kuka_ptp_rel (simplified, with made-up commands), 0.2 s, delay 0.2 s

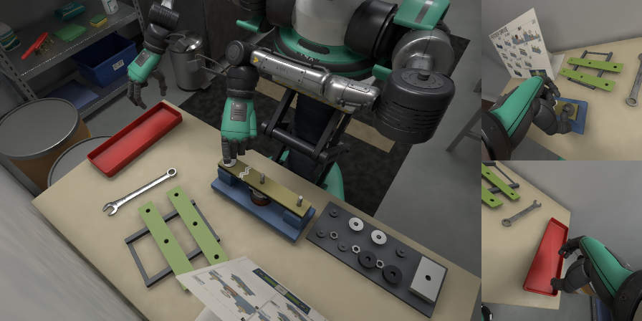R joints 89 102 -81 140 -118 66 -123, 401 -340 953, 0 1 -100, 98 -21 0, 54, tips 14 12 124, 24 82 125, 6 82 126, -10 40 66, -21 39 60. L joints 111 17 -96 113 67 -102 133, 444 -26 978, 9 -13 -99, -80 -60 0, 22, tips 16 -21 107, 17 -72 107, 6 -43 74, -10 -40 66, -21 -39 59. Torso joints 227. Base. Camera 772 282 1542, -46 -38 -80, -60 80 -3

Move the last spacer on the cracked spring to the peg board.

R: PTP_REL {A1 0.11, A2 -0.12, A3 0.15, A4 -0.03, A5 0.15, A6 0.21, A7 -0.02}
L: PTP_REL {A1 0.12, A2 0.09, A3 0.07, A4 0.00, A5 0.09, A6 0.01, A7 -0.10}
L: GRIP(22.1)
SET_torso({t1 -0.9})
